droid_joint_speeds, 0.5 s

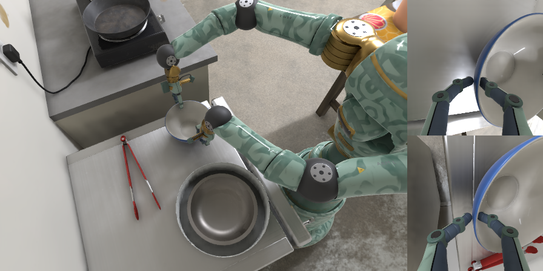R joints 93 64 -103 69 113 -72 -95, 442 -352 907, 6 32 -95, -9 95 31, 5, tips 0 -9 96, 0 7 97. L joints 86 -14 -95 58 -101 62 -9, 429 -210 908, 19 -31 -93, 9 -94 33, 5, tips 0 9 96, 0 -7 97. Torso joints 375. Camera 541 127 1570, -16 -45 -88, -91 42 -4

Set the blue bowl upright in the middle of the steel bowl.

[0.00, 0.00, 0.00, 0.00, 0.00, 0.00, 0.00, 1.00, 0.000, 0.060, -0.044, 0.000, -0.066, -0.074, 0.00, 0.00, 0.00, 0.00, 0.00, 0.00, 0.00, 1.00, 0.000, -0.054, -0.047, 0.000, 0.067, -0.072, 0.000]
